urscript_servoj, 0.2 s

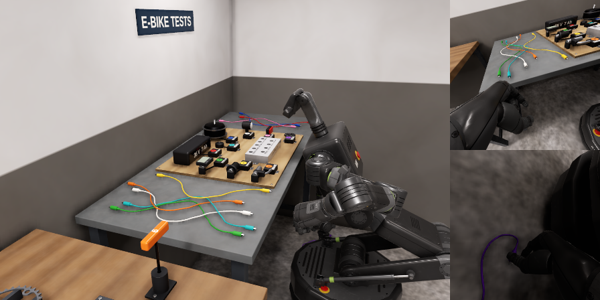R joints 35 28 -114 39 -115 -3 74, 141 -330 33, 45 -15 -88, -75 48 -46, 0, tips 49 41 120, 20 47 121, 6 44 73, -10 40 65, -21 39 59. L joints 111 139 -61 74 134 -106 -33, 124 621 843, 4 -42 -91, -100 -9 0, 10, tips 15 -29 125, 15 -64 126, 6 -44 74, -10 -40 66, -21 -39 60. Torso joints 23. Base. Camera 21 1519 1421, 35 -87 -35, -93 -36 -2
servoj([0.6171, 0.4909, -1.9877, 0.6754, -2.0029, -0.0497, 1.2963]) # right
rq_move(255) # right
set_thumb([0.049, 0.041, 0.120]) # right
set_index([0.020, 0.047, 0.121]) # right
set_middle([0.006, 0.044, 0.073]) # right
set_ring([-0.010, 0.040, 0.065]) # right
set_little([-0.021, 0.039, 0.059]) # right
servoj([1.9456, 2.4266, -1.0674, 1.2992, 2.3413, -1.8571, -0.5759]) # left
rq_move(228) # left
set_thumb([0.015, -0.029, 0.125]) # left
set_index([0.015, -0.064, 0.126]) # left
set_middle([0.006, -0.044, 0.074]) # left
set_ring([-0.010, -0.040, 0.066]) # left
set_little([-0.021, -0.039, 0.060]) # left
set_torso([0.023])
set_base([0.000, 0.000, 0.0000])

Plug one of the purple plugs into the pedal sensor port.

servoj([0.6330, 0.4532, -2.0994, 0.6240, -1.9862, -0.0952, 1.3801]) # right
set_ring([-0.010, 0.040, 0.064]) # right
set_little([-0.021, -0.039, 0.059]) # left
set_base([0.000, 0.000, 0.0002])
